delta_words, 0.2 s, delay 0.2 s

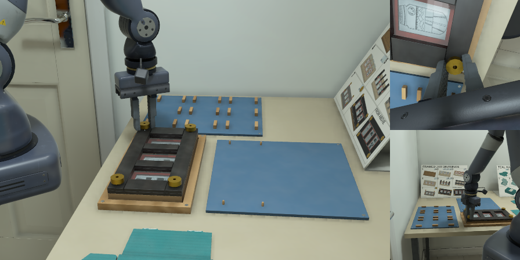R -121 432 1036, -1 100 0, -92 -1 -39, 24. Base. Camera 480, -1 40 92, 100 2 0

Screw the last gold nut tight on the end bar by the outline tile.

R right 0 tipnear 1 cw 51 close 2 B500500500
